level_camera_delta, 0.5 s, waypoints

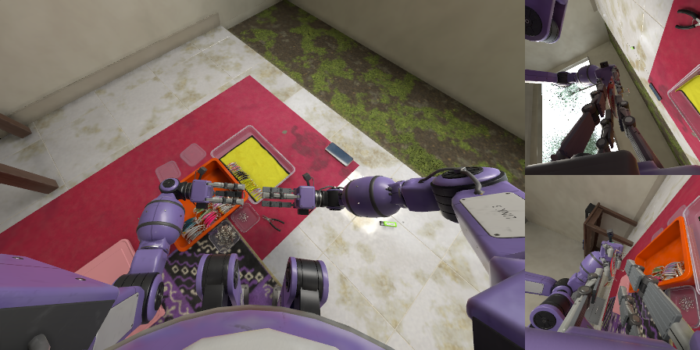R 20 634 165, -100 0 5, 1 98 18, 36. L -87 635 172, 100 7 -5, -6 98 21, 12. Head 3 69. Camera 929, 0 93 37, 100 0 0

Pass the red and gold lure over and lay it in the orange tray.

R540500498500500500501 L363525497523507552496
